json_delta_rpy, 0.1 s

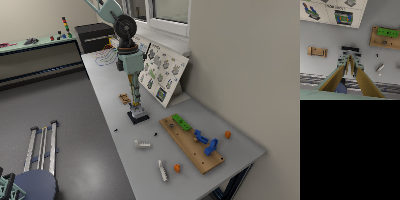R 884 -165 121, 0 -1 -100, 1 -100 1, 6. Base. Camera 695 -781 557, 32 75 -58, 89 -45 -8

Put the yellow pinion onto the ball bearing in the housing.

{"arm": {"position": {"x": 0.1, "y": 0.4, "z": -2.6}, "grip": 0.00}}
